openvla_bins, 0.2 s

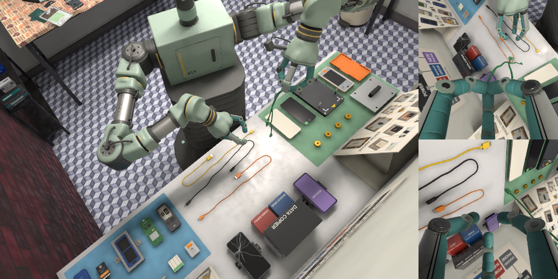R 115 -11 1033, 73 38 57, 68 -29 -68, 33, tips 0 -24 146, 21 12 146, -21 12 146. L 223 -140 814, -17 79 59, -49 -59 64, 0, tips 0 7 133, 7 -4 134, -7 -4 134. Base. Camera 1873, -12 -47 -87

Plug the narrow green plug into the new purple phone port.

128 128 128 128 128 128 60 128 128 128 128 128 128 128 128 128 128 128 128 128 128 128 0 128 128 128 128 128 128 128 128 128 128 128 128
